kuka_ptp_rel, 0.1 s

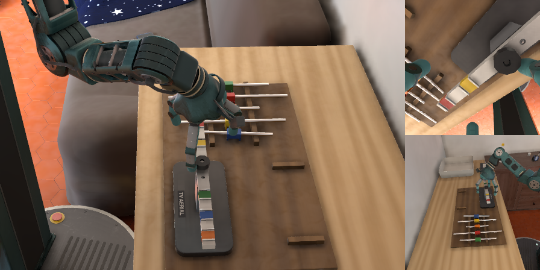R joints 29 11 107 40 -94 137, 447 -102 139, 0 16 -99, -88 -47 -8, 117, tips 0 -66 153, 60 34 152, -57 33 153. Torso joints 813. Camera 597 -924 916, -13 72 -68, 98 20 2

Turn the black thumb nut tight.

PTP_REL {A1 -1.34, A2 -0.26, A3 0.37, A4 -0.57, A5 0.66, A6 0.99}
GRIP(114.7)
SET_index({index_x -0.9, index_y 0.0, index_z -0.3})
